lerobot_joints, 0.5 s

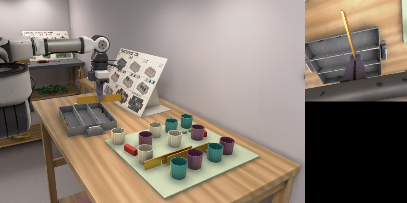R joints -92 105 87 97 75 93 0, 615 351 121, -4 1 -100, -10 -100 0, 2. Torso joints 578. Base. Camera 218 -647 467, 53 79 -32, 84 -55 3
{"j1.pos": -92.2, "j2.pos": 104.6, "j3.pos": 87.5, "j4.pos": 97.1, "j5.pos": 75.3, "j6.pos": 93.0, "j7.pos": 0.3, "grip.pos": 2, "t1.pos": 578.0, "forward.pos": 0.0, "left.pos": 0.0, "turn_left.pos": 0.0}

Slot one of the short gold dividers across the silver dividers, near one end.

{"j1.pos": -94.7, "j2.pos": 102.8, "j3.pos": 91.7, "j4.pos": 83.7, "j5.pos": 78.5, "j6.pos": 92.7, "j7.pos": 18.0, "grip.pos": 0, "t1.pos": 578.8, "forward.pos": 0.0, "left.pos": 0.0, "turn_left.pos": 0.0}
